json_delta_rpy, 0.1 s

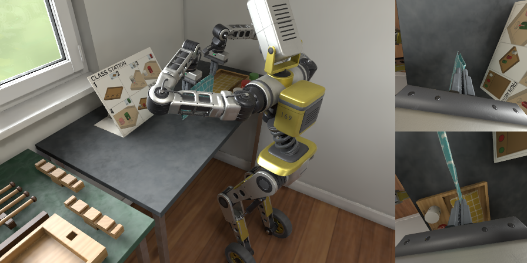R 420 -14 1059, 16 5 -99, 95 25 17, 3. L 359 225 1058, 16 4 -99, 96 25 16, 2. Base. Camera -477 941 1660, 58 -55 -60, -69 -73 0

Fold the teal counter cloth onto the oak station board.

{"right": {"position": {"x": 13.3, "y": -19.4, "z": 1.2}, "rotation": {"roll": 0.3, "pitch": -0.8, "yaw": 0.0}, "grip": 0.04}, "left": {"position": {"x": 12.8, "y": -19.2, "z": 1.0}, "rotation": {"roll": 0.3, "pitch": -1.1, "yaw": 0.0}, "grip": 0.00}}
